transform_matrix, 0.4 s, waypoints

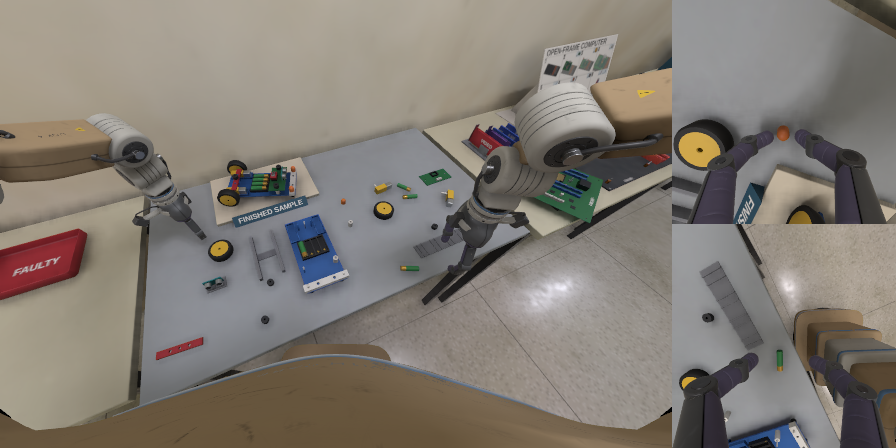R 340 -255 919, 0 0 -100, -100 8 0, 58, tips 0 -38 146, 0 37 146. L 461 402 823, 0 1 -100, 66 75 1, 24, tips 0 21 146, 0 -20 147. Base. Head 0 54. Camera 94 1 1374, 58 0 -81, 0 -100 0
right matrix: -0.080 -0.997 -0.003 0.340 -0.997 0.080 0.001 -0.255 -0.001 0.003 -1.000 0.919; gripper: 0.058; thumb: 0.000 -0.038 0.146; index: 0.000 0.037 0.146
left matrix: -0.752 0.659 0.004 0.461 0.659 0.752 0.005 0.402 0.000 0.007 -1.000 0.823; gripper: 0.024; thumb: 0.000 0.021 0.146; index: 0.000 -0.020 0.147
base: 0.000 0.000 0.000
head: -0.001 0.948

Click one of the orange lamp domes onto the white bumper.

right matrix: -0.633 -0.774 0.001 0.344 -0.774 0.633 0.002 -0.233 -0.002 0.001 -1.000 0.895; gripper: 0.059; thumb: 0.000 -0.037 0.146
left matrix: -0.754 0.657 0.002 0.461 0.657 0.754 0.004 0.401 0.001 0.004 -1.000 0.817; gripper: 0.000; thumb: 0.000 0.012 0.146; index: 0.000 -0.011 0.147
head: 0.001 0.948
